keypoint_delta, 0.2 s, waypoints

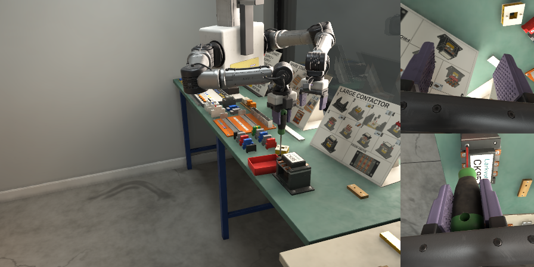R 268 506 1237, 0 100 1, 92 -1 38, 31. L 422 504 1369, -4 100 -4, -72 0 69, 75. Base. Camera 763, -3 40 92, 100 7 0

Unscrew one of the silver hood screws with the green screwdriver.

R502503502535500502464500494 L500500500500500501500500501 B500500500
